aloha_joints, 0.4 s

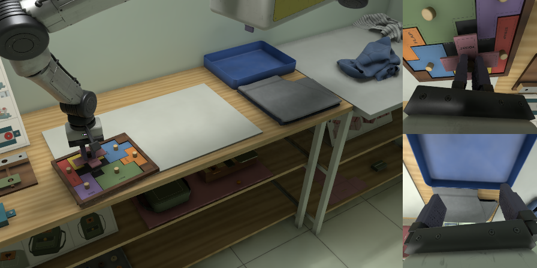R joints -5 51 -11 115 48 -93 26, 350 -400 211, 0 0 -100, 0 -100 0, 94. L joints 60 64 -126 100 50 -35 -142, 294 422 68, 1 0 -100, 42 91 0, 12. Torso joints 551. Base. Camera -581 831 826, 57 -56 -60, -70 -71 1
[1.055, 1.118, -2.205, 1.747, 0.866, -0.604, -2.484, 0.13, -0.096, 0.897, -0.188, 2.016, 0.844, -1.622, 0.458, 1.00, 0.551, 0.000, 0.000, 0.000]

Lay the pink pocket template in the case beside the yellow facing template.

[1.032, 1.106, -2.214, 1.723, 0.858, -0.574, -2.502, 0.00, -0.095, 0.897, -0.188, 2.016, 0.843, -1.623, 0.458, 1.00, 0.551, 0.000, 0.000, 0.000]
